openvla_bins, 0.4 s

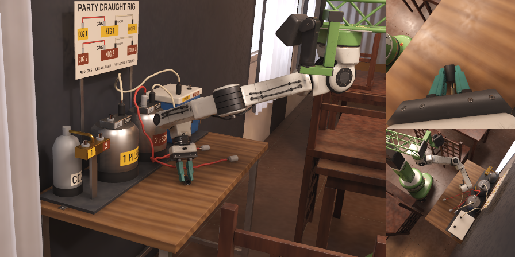R -25 185 1701, 13 97 -22, -94 5 -34, 24. Camera 696, 6 -95 -29

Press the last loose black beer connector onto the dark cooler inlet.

129 117 126 130 128 129 1
